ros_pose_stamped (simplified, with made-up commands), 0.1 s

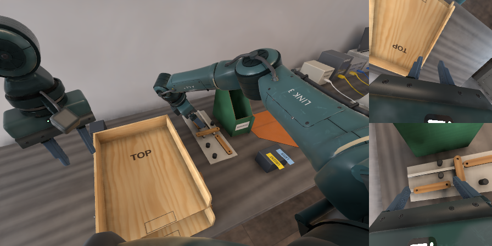R 590 -290 45, 0 -56 -83, -100 0 0, 107. L 397 80 218, 0 0 -100, -25 97 0, 39. Base. Head -23 42. Camera 106 -33 498, 68 -30 -67, -40 -92 0
right_pose: {position: {x: 0.5904, y: -0.2904, z: 0.0449}, orientation: {x: 0.677, y: -0.674, z: 0.207, w: 0.209}}
right_gripper: {position: 0.1075}
left_pose: {position: {x: 0.3969, y: 0.0800, z: 0.2179}, orientation: {x: 0.124, y: -0.992, z: 0.001, w: 0.001}}
left_gripper: {position: 0.0391}
base: {forward: 0.0000, left: 0.0000, turn_left: 0.000}
head: {pan: -0.409, tilt: 0.731}

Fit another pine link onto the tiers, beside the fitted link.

right_pose: {position: {x: 0.5908, y: -0.2903, z: 0.0342}, orientation: {x: 0.677, y: -0.675, z: 0.207, w: 0.208}}
left_pose: {position: {x: 0.3968, y: 0.0800, z: 0.2180}, orientation: {x: 0.124, y: -0.992, z: 0.001, w: 0.001}}
base: {forward: -0.0002, left: 0.0000, turn_left: 0.000}
